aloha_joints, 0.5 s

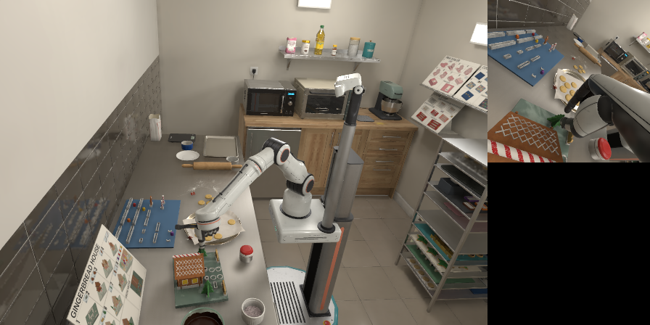R joints -41 39 79 -66 111 101, 561 272 112, 0 -6 -100, 2 -100 6, 2, tips 21 49 176, 23 84 178, 9 62 99, -14 57 87, -30 55 79. Torso joints 581. Base. Camera 558 1387 1100, -12 -88 -46, -99 11 6
[-0.720, 0.680, 1.372, -1.148, 1.942, 1.766, 0.02, 0.021, 0.049, 0.176, 0.023, 0.084, 0.178, 0.009, 0.062, 0.099, -0.014, 0.057, 0.087, -0.030, 0.055, 0.079, 0.581, 0.000, 0.000, 0.000]

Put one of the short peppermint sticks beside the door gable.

[-0.631, 0.604, 1.443, -1.163, 1.880, 1.816, 0.03, 0.022, 0.049, 0.176, 0.023, 0.084, 0.178, 0.009, 0.062, 0.105, -0.014, 0.058, 0.093, -0.030, 0.055, 0.084, 0.581, 0.000, 0.000, 0.000]
